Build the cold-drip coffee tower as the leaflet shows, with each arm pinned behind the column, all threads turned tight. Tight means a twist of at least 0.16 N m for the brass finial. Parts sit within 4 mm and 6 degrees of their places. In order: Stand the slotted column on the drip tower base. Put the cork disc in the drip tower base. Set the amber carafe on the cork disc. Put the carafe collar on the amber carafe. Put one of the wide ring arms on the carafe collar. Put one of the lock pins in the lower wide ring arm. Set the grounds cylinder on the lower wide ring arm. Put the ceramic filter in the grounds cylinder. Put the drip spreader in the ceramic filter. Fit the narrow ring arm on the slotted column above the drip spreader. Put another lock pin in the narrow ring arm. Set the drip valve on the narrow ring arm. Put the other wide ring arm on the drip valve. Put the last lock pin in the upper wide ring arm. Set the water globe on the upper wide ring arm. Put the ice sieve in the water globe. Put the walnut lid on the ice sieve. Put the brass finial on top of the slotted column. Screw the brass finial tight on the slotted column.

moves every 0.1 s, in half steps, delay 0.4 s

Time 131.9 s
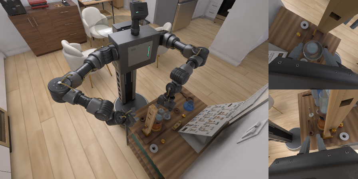C550 R506688348557571541558499419024e411618347 L545686351474591467422500563070e604615419

L560526574508512494500
L548570573510520492500
L534594565510524492500
L520604561508520494500
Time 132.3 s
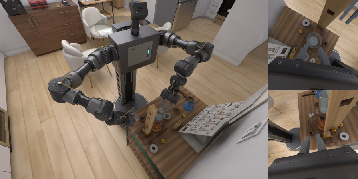C550 R506688348557571541558499419024e411618347 L551677358474591467422501563037e611609424

L514598564506510496500
L508584564502502500500
L508570560500494502500e531548525
L503552548498492502500
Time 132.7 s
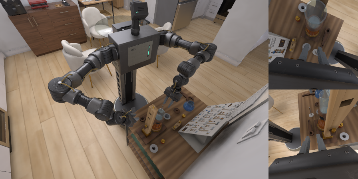C550 R506688348557571541558499419024e411618347 L560688372476594475430501572031e621614430

L501536534498492502500
L499520518
hold
L500500502
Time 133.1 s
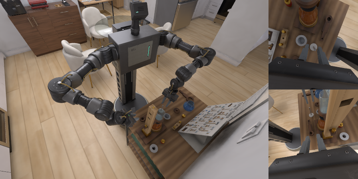C550 R506688348557571541558500419024e411618347 L562706384476594478432500574031e627626435

hold
hold
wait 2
L500514500
L500530502500498500500
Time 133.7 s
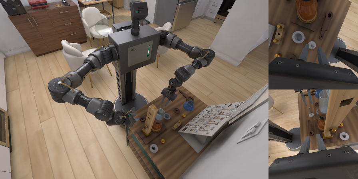C550 R506688348557571541558499419024e411618347 L562711389476594476430500571031e629630437

L500538504
L500532502
L500528500
L500524500
L500516500
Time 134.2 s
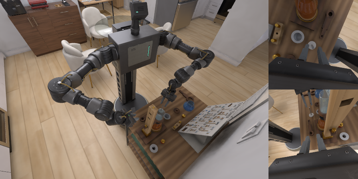C550 R506688348557571541558499419024e411618347 L562715389476594476429500571031e629632437

L500510500500500500470
L500504500
hold
hold
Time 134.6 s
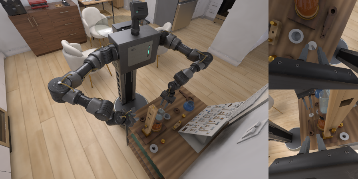C550 R506688348557571541558499419024e411618347 L562720389476594476429500571031e629637438

L500500500
hold
hold
L498478500
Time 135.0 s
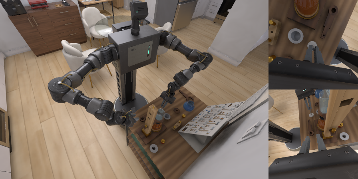C550 R506688348557571541558499419024e411618347 L562721389476594476429500571009e629638438

L498452498
L494422490
L487406482
L481394479500498500500e483416482
L481388477
L481384475
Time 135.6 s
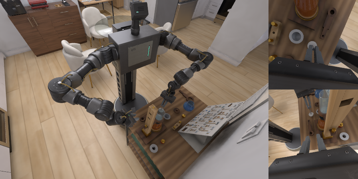C550 R506688347557571541558500419024e411618347 L562717389476594476429500571009e629635437

L481384475500500502500
L481384475498498502500
L481384475
L479386471500498500500
